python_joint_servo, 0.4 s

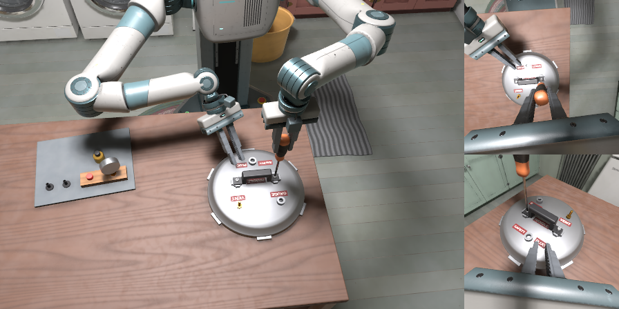R joints 78 44 -84 134 -136 79 70, 588 -116 59, 60 24 -76, 37 -93 0, 18. L joints 104 7 -84 67 -81 102 -120, 674 -16 225, 1 0 -100, 4 100 0, 29. Torso joints 573. Base. Camera 1210 -301 1109, -52 14 -85, 22 97 3
right.servo_j([1.358, 0.766, -1.464, 2.346, -2.374, 1.385, 1.226])
right.gripper.move(0.018)
left.servo_j([1.811, 0.120, -1.460, 1.173, -1.409, 1.785, -2.096])
left.gripper.move(0.029)
torso.move(0.573)
base.move(0.000, 0.000, 0.000)

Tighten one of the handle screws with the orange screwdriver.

right.servo_j([1.353, 0.765, -1.469, 2.338, -2.371, 1.382, 1.222])
left.servo_j([1.835, 0.119, -1.491, 1.163, -1.376, 1.769, -1.345])
left.gripper.move(0.019)
